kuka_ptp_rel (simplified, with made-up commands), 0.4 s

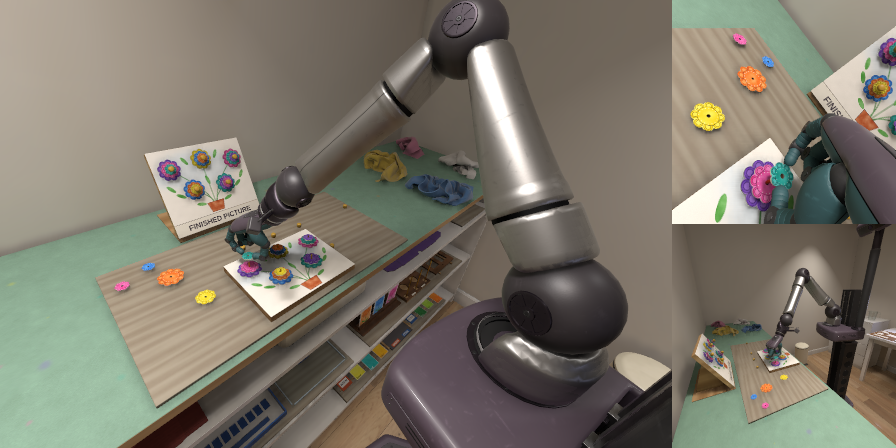R joints 6 46 34 104 -91 9 62, 547 229 69, 0 0 -100, 79 61 0, 13, tips 17 27 107, 17 65 108, 6 45 62, -10 42 56, -22 42 50. Torso joints 742. Base. Camera -3 366 542, 69 -47 -56, -51 -86 9

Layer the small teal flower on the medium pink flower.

PTP_REL {A1 1.16, A2 2.37, A3 1.57, A4 -0.22, A5 -8.14, A6 1.44, A7 6.41}
GRIP(0.0)
